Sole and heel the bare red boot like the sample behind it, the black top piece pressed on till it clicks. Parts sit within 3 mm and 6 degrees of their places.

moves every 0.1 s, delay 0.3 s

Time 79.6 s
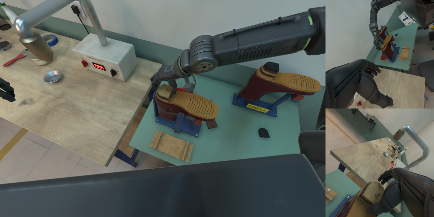C561 R496603326499600500406498535066t512500605i520579605m505578605r492534551l482533546e588534306 L399565285500600500416500445066t513500605i518421605m503421605r490421602l477421590e376528201 E495561

R507462498500501500500r500500502l501499502
R515450497500504500500t500503500i500498500m500498500r500500502l500500503
R534452495500509500500t500505501i499498500l500500502e532482468
R554463494500513500500t500502500e547493455
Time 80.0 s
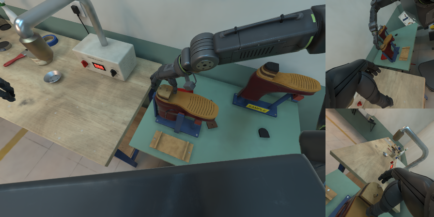C561 R496601326499600500406499535070t512498605i520581605m505580605r492534553l482533547e588533306 L399565285500600500416500445066t513500605i518421605m503421605r490421602l477421590e376528201 E495561

R570483492500516500500t500504500i500498500m500498500e556510445
R578501492500517500500t500510501i500495501m500495500r500500498l500501498e558527439
R580516493500517500500t500501500i500499500m500498500r500499500l501500500e552537436
R579526493499515499500t500497500i500501500m500501500
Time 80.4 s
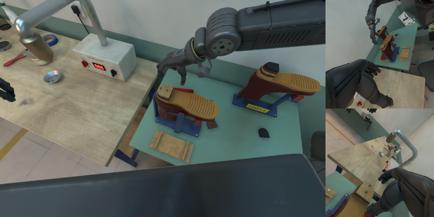C561 R504587326499600501409498542065t513501605i520579605m505579605r492534555l482533550e598528297 L399565285500600500416500445066t513500605i518421605m503421605r490421602l477421590e376528201 E495561

R575534494499512499500t500494499r500500501l500500501
R571542494499510499500
R564552495500509499500
R556561495500510499500
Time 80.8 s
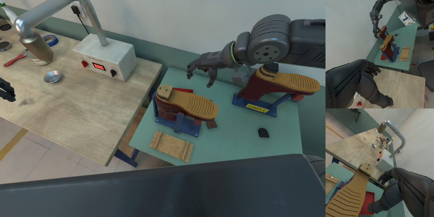C561 R528589325498600502418497557059t512504605i520577606m505576605r492533555l483533550e615538278 L399565285500600500416500445066t513500605i518421605m503421605r490421602l477421590e375528202 E495561

R544570494500514499500
R533576493500519499500
R523580492500525498500
R514581490500528499500e495504520
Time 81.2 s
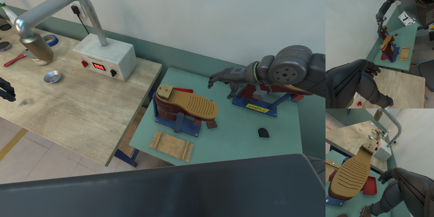C561 R549604324498600502425497566064t512501605i520578606m505578605r492534555l482533550e623551259 L399565286500600500416500445066t513500605i518421605m503421605r490421602l477421590e375528202 E495561

R507579489500530500500e492509534 Le499502500
R502574489501530501500e489516540
R498563491501527502500e488522537
R496550493502522502500e487524532
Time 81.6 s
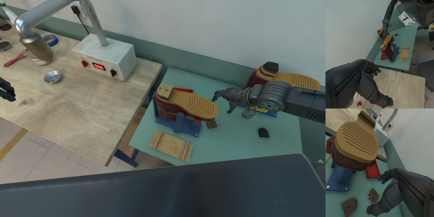C561 R559628323500600501443499582065t512501605i520578606m505578605r492534555l482533550e623554258 L399565286500600500416500445066t513500605i518421605m503421605r490421602l477421590e375528202 E495561

R496534495502515502500
R497522496502510501500
hold
R499505498
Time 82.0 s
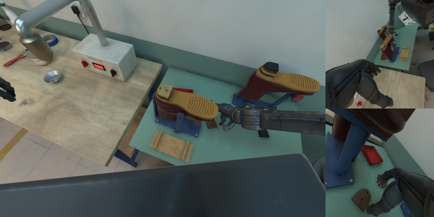C561 R560650320500600501470499595065t512501605i520578606m505578605r492534555l482533550e619560269 L399565286500600500416500445066t513500605i518421605m503421605r490421602l477421590e375528202 E495561

R500502499500501500500
hold
hold
hold
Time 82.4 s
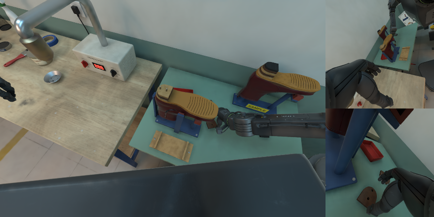C561 R559655319499600502478498598065t512501605i520578606m505578605r492534555l482533550e617563272 L399565286500600500416500445066t513500605i518421605m503421605r490421602l477421590e375528202 E495561

R501507499
R501515499
R502522499
R501525499
R501521499
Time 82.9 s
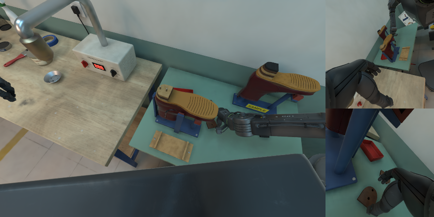C561 R559656319499600502479498598065t512501605i520578606m505578605r492534555l482533550e617564273 L399565286500600500416500445066t513500605i518421605m503421605r490421602l477421590e375528202 E495561

R501515499
R500508499
hold
R501503499500500500500
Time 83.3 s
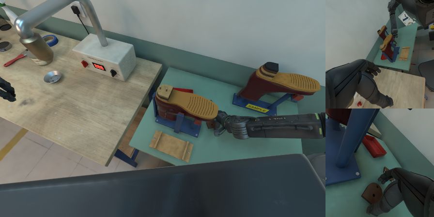C561 R559664319499600502479498598065t512501605i520578606m505578605r492534555l482533550e615567276 L399565286500600500416500445066t513500605i518421605m503421605r490421602l477421590e375528202 E495561

R501503499
hold
Rt501500500
Rt501503500i500498500m500497500
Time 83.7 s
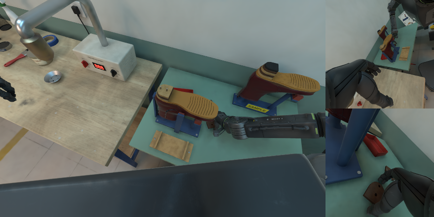C561 R559665319500600501479499598065t512500604i520578606m505578605r492534555l482533550e615568277 L399565286500600500416500445066t513500605i518421605m503421605r490421602l477421590e375529202 E495561

R501501499t501506500i500496500m500495500
R501499499
Rt501507501i500496500m500495501
Rt501507501i500496500m500495501
Rt500506500i500496500m500495500
Rt500504500i500496500m500495500
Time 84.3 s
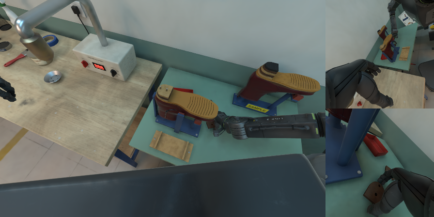C561 R559665319500600501479499598059t512503604i520574606m505574605r492534555l482533550e615568276 L399565286500600500416500445066t513500605i518421605m503421605r490421602l477421590e375528202 E495561

Rt500504500i500496500m500495500
Rt500505500i500495500m500495500
Rt501500500i500495500m500498500
Rt500501500i500500499
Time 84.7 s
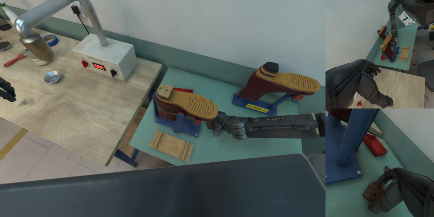C561 R559665319500600501479499598049t512507605i520568606m505568606r492534555l482533550e615568276 L399565286500600500416500445066t513500605i518421605m503421605r490421602l477421590e375528202 E495561

Rt500508500i500498500m500496499r500500499
Rt501516499i499495499m500493498r500500497l500500498
R500498499t501521498i499492500m500491498l501500498
R501489499i499492499
R503477500500498500500i499490499m500490498r500500498l501501498
R510463504500489499500t501519497r500500498l500500498
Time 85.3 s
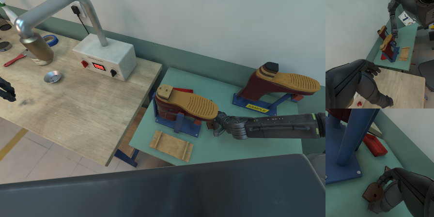C561 R559665319500600501479499598047t513507605i520567605m505566605r492534554l482533550e615568276 L399565286500600500416500445066t513500605i518421605m503421605r490421602l477421590e375528202 E495561

R516452508499479499500r500500498
R514444513499472500500r500500498l500500498
R508439518500469501500
R496435524501469502500r500500498l500501498
